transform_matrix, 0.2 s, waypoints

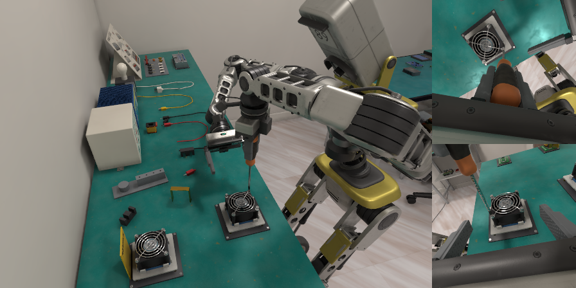R 382 -81 125, 11 92 -38, 99 -12 0, 110. L 353 -11 223, 0 0 -100, -79 -61 0, 29. Base. Camera 649 517 694, -28 -76 -59, -93 37 -3
right matrix: 0.050 0.992 0.113 0.382 0.373 -0.123 0.920 -0.081 0.926 -0.004 -0.377 0.125; gripper: 0.110
left matrix: 0.610 -0.793 -0.001 0.353 -0.793 -0.610 0.000 -0.011 -0.001 0.000 -1.000 0.223; gripper: 0.029
base: 0.000 0.000 0.000

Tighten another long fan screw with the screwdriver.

right matrix: 0.050 0.992 0.113 0.382 0.373 -0.123 0.919 -0.081 0.926 -0.004 -0.377 0.125
left matrix: 0.907 -0.422 0.001 0.353 -0.422 -0.907 0.002 -0.012 0.000 -0.002 -1.000 0.224; gripper: 0.000
